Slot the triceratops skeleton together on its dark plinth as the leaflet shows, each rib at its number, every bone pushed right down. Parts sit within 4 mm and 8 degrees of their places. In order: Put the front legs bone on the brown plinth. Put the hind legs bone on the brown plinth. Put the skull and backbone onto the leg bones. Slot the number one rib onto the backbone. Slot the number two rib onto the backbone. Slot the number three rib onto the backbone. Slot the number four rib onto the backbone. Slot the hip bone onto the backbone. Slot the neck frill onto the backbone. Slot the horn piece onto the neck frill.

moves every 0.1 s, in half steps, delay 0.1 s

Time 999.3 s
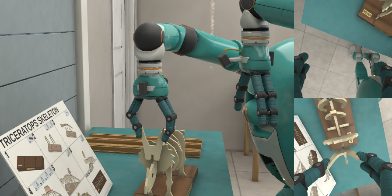C511 R502567484502600499590498456053t500467646i512533647m488541647e527513555 L558548460501600500482500598126t500575645i512426647m488426647e608509409

R503516501
R502516499
R502520499
R500524500
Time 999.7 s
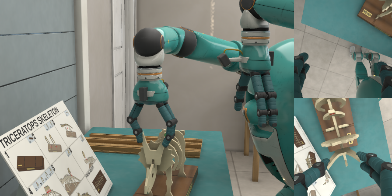C511 R503571484503600500589497455053t500467646i512533647m488541647e526515555 L558548460501600500482500598126t500575645i512426647m488426647e608509409

R500526500
R500526500
R500518500
hold
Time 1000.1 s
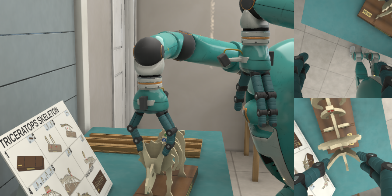C511 R503576485503600500589497455053t500467646i512533647m488541647e526517555 L558548460501600500482500598126t500575645i512426647m488426647e608509409

hold
Rt500501500i500496499
Rt500501500i500498500
Rt500499500i500500501
Rt500499500i500501500m500502500
Rt500497500i500502500m500504500
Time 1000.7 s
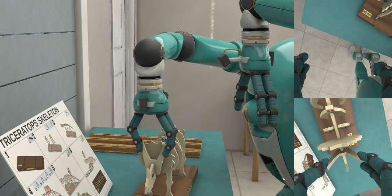C511 R503576485503600500589497455056t500466646i512535648m488542647e526517555 L558548460501600500482500598126t500575645i512426647m488426647e608509409

Rt500496500i500503499m500505500
Rt500490499i500509499m500507500
Ri500507499m500504500
Rt500494500m500499500
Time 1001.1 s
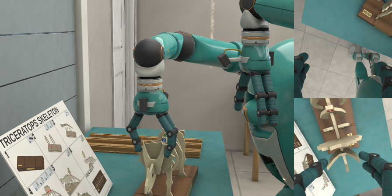C511 R503576485503600500589497455070t500458646i512541647m488548647e526517555 L558548460501600500482500598126t500575645i512426647m488426647e608509409

Rt500498500m500496500
Rm500495500
hold
hold
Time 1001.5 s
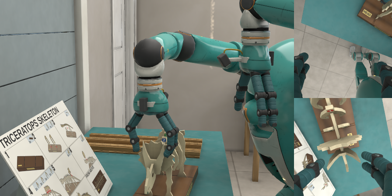C511 R503576485503600500589497455070t500456646i512543647m488543647e526517555 L558548460501600500482500598126t500575645i512426647m488426647e608509409

hold
R500496500
R500484500
R500468500
R500454500
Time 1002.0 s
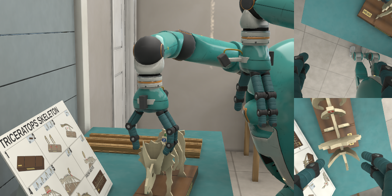C511 R502572485503600500589497455070t500456646i512543647m488543647e526516555 L558548460501600500482500598126t500575645i512426647m488426647e608509409

R502442499
R511430502
R525422503
R550434508
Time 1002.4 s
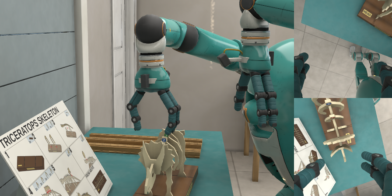C511 R505557485503600499589497455070t500456646i512543647m488543647e529508555 L558548460501600500482500598126t500575645i512426647m488426647e608509409

R576456513
R591476518
R597488518
R597494518e501468525
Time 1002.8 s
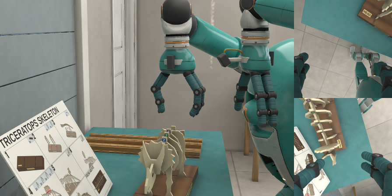C511 R524551488502600499589498455070t500456646i512543647m488543647e527500563 L558548460501600500482500598126t500575645i512426647m488426647e608509409

R599494517501500497500e507468519
R595494519
R588496517
R572496513
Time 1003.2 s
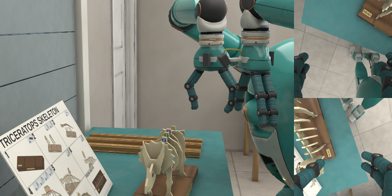C511 R545550492502600499589498455070t500456646i512543647m488542647e529493566 L558548460501600500482500598126t500575646i512426647m488426647e608509409

R552496507
R527498504
hold
R500500500
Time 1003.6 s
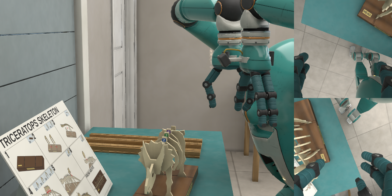C511 R552549493503600500589497455070t500456646i512543647m488543647e530491566 L558548460501600500482500598126t500575646i512426647m488426647e608509409

hold
hold
hold
hold
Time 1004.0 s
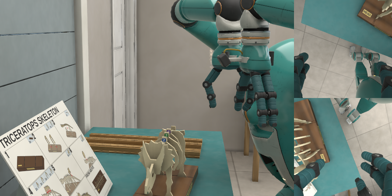C511 R552549493503600500589497455070t500456646i512543647m488543647e530491566 L558548460501600500482500598126t500575646i512426647m488426647e608509409

hold
hold
hold
hold
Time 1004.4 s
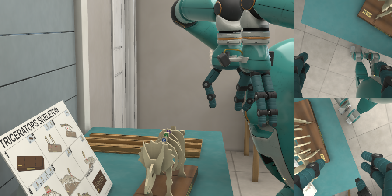C511 R552549493503600500589497455070t500456646i512543647m488543647e530491566 L558548460501600500482500598126t500575646i512426647m488426647e608509409

done
